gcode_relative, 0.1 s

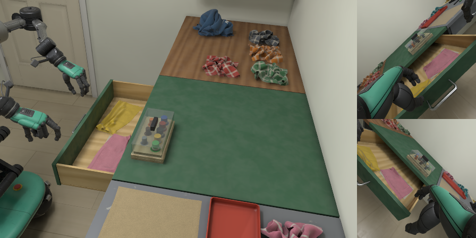R 507 -106 906, 8 3 -100, 96 26 9, 75, tips 15 2 125, 24 91 126, 7 91 125, -10 40 66, -21 39 59. L 495 206 895, 17 -3 -98, -96 20 -18, 34, tips 15 -23 124, 24 -71 125, 7 -71 125, -10 -40 66, -21 -39 60. Base. Camera 1077 -857 1643, -11 79 -60, 98 17 5

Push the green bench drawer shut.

T1 G91 G1 X0.0 Y0.0 Z0.0 A0.0 B0.0 C0.0 S74.4
T2 G91 G1 X-2.7 Y-1.0 Z-9.9 A0.0 B-0.2 C0.2 S34.3
